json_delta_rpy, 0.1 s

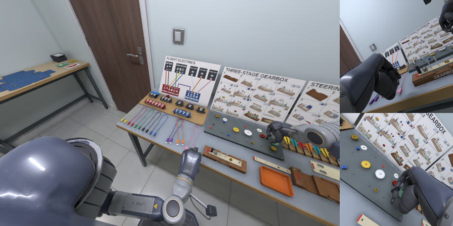R 597 -271 92, 5 1 -100, 99 12 5, 1, tips 18 34 106, 19 56 108, 7 45 64, -10 42 58, -22 41 52. L 373 17 69, 76 -7 -65, -65 -9 -75, 0, tips 21 -44 80, 18 -48 125, 6 -43 74, -10 -40 66, -22 -38 60. Base. Camera 106 34 572, 64 31 -70, 43 -90 0

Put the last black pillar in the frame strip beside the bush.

{"right": {"position": {"x": -18.0, "y": 11.5, "z": 2.5}, "rotation": {"roll": -0.1, "pitch": -0.2, "yaw": -0.8}, "grip": 0.00}}
